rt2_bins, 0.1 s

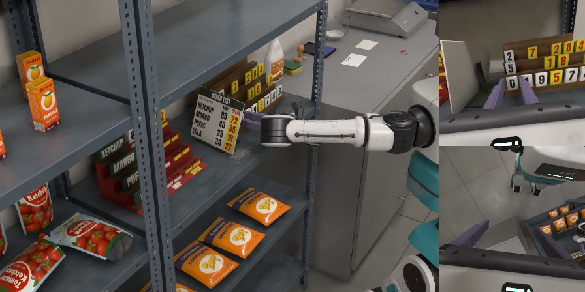R 334 -165 346, 0 0 -100, 0 100 0, 128. L 564 447 51, 83 55 -8, 55 -84 0, 40. Base. Camera -1036 1142 1040, 79 -30 -53, -37 -93 -3

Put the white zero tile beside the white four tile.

0 128 128 128 128 128 128 0 128 128 128 128 128 128 176 128 128 128
